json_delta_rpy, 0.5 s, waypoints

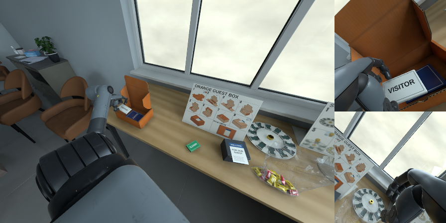R 546 -252 1139, 36 13 -93, 85 35 38, 30, tips 17 24 123, 26 70 125, 6 70 124, -15 70 121. L 333 705 912, 4 0 -100, -93 -35 -4, 30, tips 18 -14 109, 27 -78 109, 6 -45 64, -14 -42 56. Base. Head 42 44. Camera 110 55 1448, 53 48 -69, 67 -74 0

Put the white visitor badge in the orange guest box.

{"right": {"position": {"x": 1.0, "y": 0.7, "z": -0.3}, "thumb": {"thumb_x": -0.1, "thumb_y": -0.7, "thumb_z": 0.0}, "index": {"index_x": 0.3, "index_y": 0.2, "index_z": 0.6}, "middle": {"middle_x": 0.0, "middle_y": -0.2, "middle_z": 0.0}, "ring": {"ring_x": -0.5, "ring_y": 0.0, "ring_z": 0.0}}, "left": {"position": {"x": 50.9, "y": 17.6, "z": -88.4}, "rotation": {"roll": 0.5, "pitch": 0.0, "yaw": 0.0}, "grip": 0.15, "thumb": {"thumb_x": 0.6, "thumb_y": -8.2, "thumb_z": -1.1}, "index": {"index_x": -1.0, "index_y": 8.2, "index_z": -2.2}, "ring": {"ring_x": 0.1, "ring_y": 0.0, "ring_z": -0.1}}}
